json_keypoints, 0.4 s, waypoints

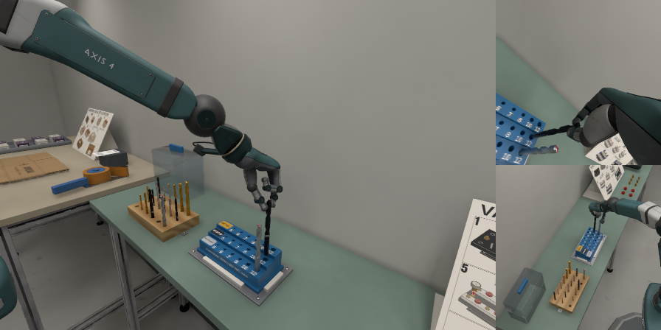R 464 -452 205, -7 -26 -96, 86 -51 7, 0, tips 16 36 124, 16 58 125, 7 45 64. Base. Camera 15 -613 460, 85 40 -33, 44 -90 2
{"arm": {"points": [473.2, -420.9, 320.7, 455.6, -447.1, 204.5, 473.1, -457.4, 205.9], "thumb": [15.7, 36.2, 123.9], "index": [15.8, 58.1, 125.0], "middle": [6.8, 45.1, 63.6]}, "base": [0.0, 0.0, 0.000]}

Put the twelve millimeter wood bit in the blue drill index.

{"arm": {"points": [472.2, -421.0, 308.7, 454.8, -447.2, 192.4, 472.0, -457.3, 193.9], "thumb": [16.2, 43.9, 121.9], "index": [17.6, 50.7, 122.9], "middle": [6.8, 45.1, 63.4]}, "base": [0.2, 0.0, 0.000]}
